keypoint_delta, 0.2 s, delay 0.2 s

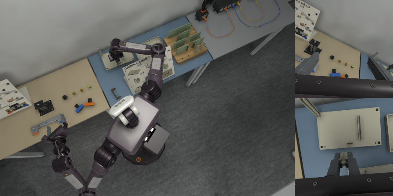R -231 1422 738, -12 95 28, 92 0 40, 15. L -533 1161 175, -44 42 80, 75 -33 58, 110. Base. Camera 2406, 2 96 27, 100 -2 0

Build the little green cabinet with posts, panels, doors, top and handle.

R418520476514499507487499495 L499500499 B500500500
